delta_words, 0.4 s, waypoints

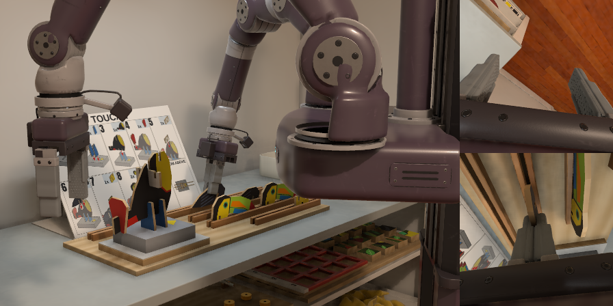R -48 401 1605, -17 97 -18, 73 0 -69, 5. L -242 249 938, 0 100 -1, -15 0 -99, 94. Base. Camera 1267, 0 19 98, 100 0 0

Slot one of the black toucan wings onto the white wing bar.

R left 63 up 115 near 99 tipaway 8 tipright 7 close 5 L near 1 tipaway 0 B500500500
